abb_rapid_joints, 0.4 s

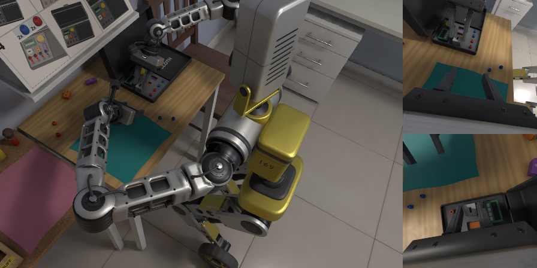R joints 107 35 -111 92 -54 54 -45, 481 -50 44, 1 53 -85, 100 -1 0, 32. L joints 103 56 -104 113 -53 47 -45, 416 84 75, 4 -72 -69, -100 -6 0, 58. Torso joints 235. Base. Camera -42 586 939, 20 -52 -83, -87 -48 9
T_ROB_R: MoveAbsJ [106.5,34.8,-110.9,92.5,-54.5,53.6,-44.8], vmax, fine, tool0;
T_ROB_R: g_MoveTo 31.9;
T_ROB_L: MoveAbsJ [103.4,56.2,-104.2,112.6,-53.1,47.1,-45.5], vmax, fine, tool0;
T_ROB_L: g_MoveTo 57.9;
Set_torso [234.8];
Set_base [0.0,0.0,0.0];

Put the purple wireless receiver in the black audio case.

T_ROB_R: MoveAbsJ [113.6,46.0,-111.1,105.9,-55.1,56.4,-40.8], vmax, fine, tool0;
T_ROB_L: MoveAbsJ [109.9,43.9,-115.0,103.5,-65.0,33.1,-18.8], vmax, fine, tool0;
Set_base [-0.2,0.0,0.0];
